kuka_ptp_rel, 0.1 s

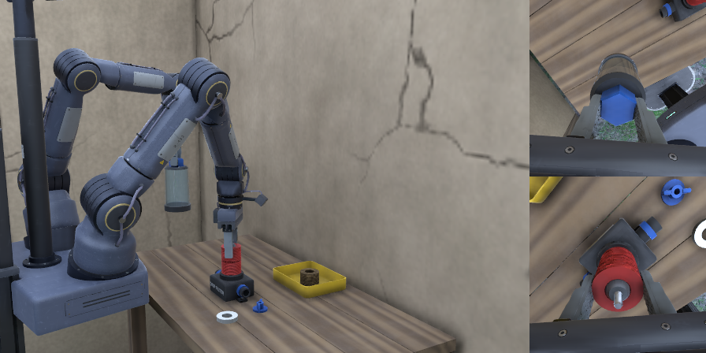R joints 5 32 13 114 -40 44 -93, 411 -183 124, -1 0 -100, -76 -65 0, 52. L joints 100 -50 92 93 30 83 126, 412 81 341, 0 0 -100, -72 -70 0, 37. Torso joints 559. Base. Camera -491 -1358 589, 65 74 -18, 75 -66 -1

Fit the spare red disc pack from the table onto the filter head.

R: PTP_REL {A1 0.02, A2 0.09, A3 -0.04, A4 -0.01, A5 -0.06, A6 -0.07, A7 0.02}
R: GRIP(75.8)
L: GRIP(27.4)
